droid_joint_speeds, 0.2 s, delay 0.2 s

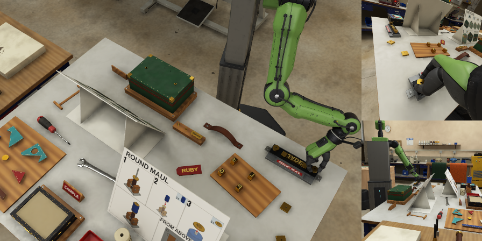R joints -2 32 86 -110 157, 304 -491 868, 13 -30 -94, -92 -40 0, 8, tips 21 31 124, 15 62 125, 6 45 63, -10 44 55. Torso joints 848. Base. Camera 16 -1294 2150, -18 56 -81, 96 29 -1

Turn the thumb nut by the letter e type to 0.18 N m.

[0.00, 0.01, -0.02, 0.01, 0.02, 1.00, -0.005, -0.004, 0.001, 0.000, 0.000, 0.000, 0.000, 0.000, 0.000, 0.000, 0.000, 0.000, 0.000, 0.000, 0.000, 0.00]
